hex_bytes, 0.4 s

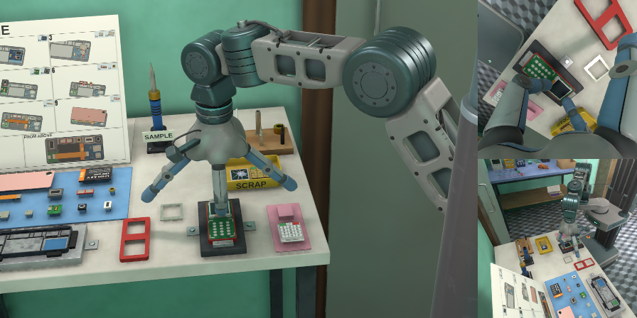R -60 654 944, 0 100 0, -8 0 100, 34, tips 0 -27 157, 124 0 138, 0 26 157, -124 0 138. Base. Camera 705, -2 52 85, 100 4 0

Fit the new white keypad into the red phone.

54065E728800800800CED8007F280780E8007FE80081180A800800800800800800
